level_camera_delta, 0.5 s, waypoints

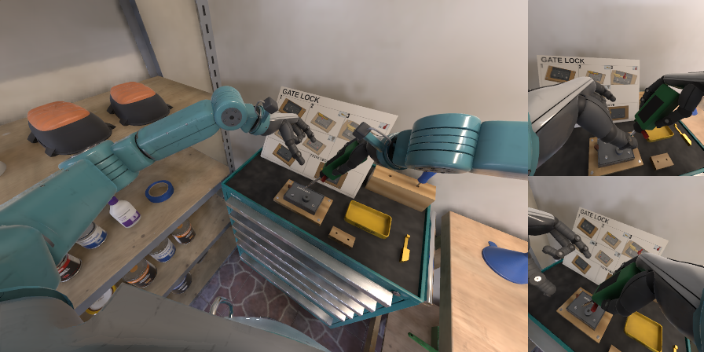R 192 316 339, -42 88 21, 46 1 89, 36, tips 15 20 124, 24 72 126, 6 72 126. L 112 295 379, 65 68 -33, -46 0 -89, 58, tips 15 3 125, 15 -96 125, 6 -44 75. Base. Camera 543, 0 73 69, 100 0 0

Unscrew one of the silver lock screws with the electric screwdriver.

R501499500500500500485t502527493i498486497m500486496 L521525485498497501501t499500500i500500500m500500500 B500500500
